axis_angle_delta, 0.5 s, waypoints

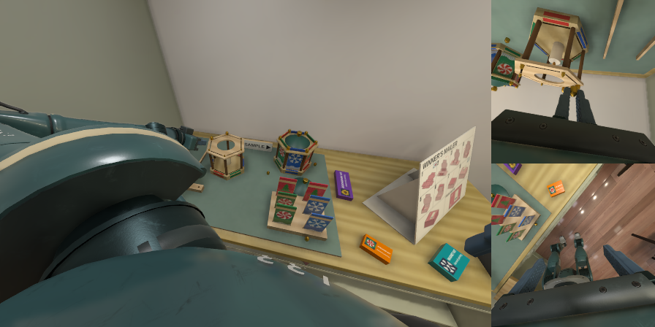R 329 -125 398, 0 0 -100, 0 -100 0, 110. L 317 593 188, 76 23 -61, -28 96 1, 13. Base. Head 48 44. Camera 84 62 594, 48 54 -69, 74 -67 0

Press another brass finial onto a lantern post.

right position: 0.0 0.0 0.0
left position: 1.2 -2.3 -0.7; rotation: 0.91 0.29 0.28 0.1; gripper: 0.0
base: 0.0 0.0 0.0
